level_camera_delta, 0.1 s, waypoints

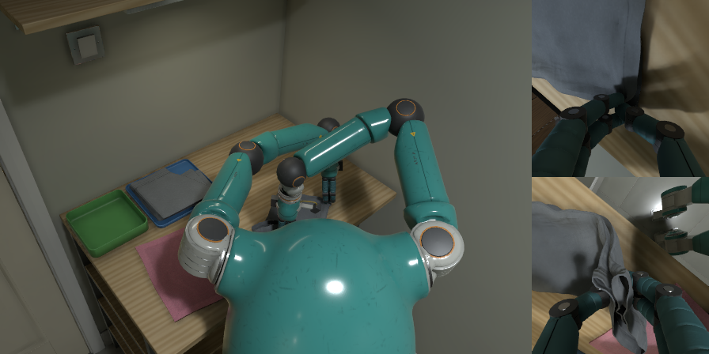R 96 929 806, 2 99 11, -16 11 -98, 0, tips 0 -10 145, 12 4 147, -12 5 147. L 245 999 999, 11 95 -30, 15 28 95, 0, tips 0 2 144, 12 -3 147, -12 2 145. Base. Camera 1820, 3 67 74, 100 -4 0

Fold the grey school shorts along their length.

R502491509498500500501t500525485i500480489m500479489 L500503500500500500500t500487493i500515493m500509495 B500500500
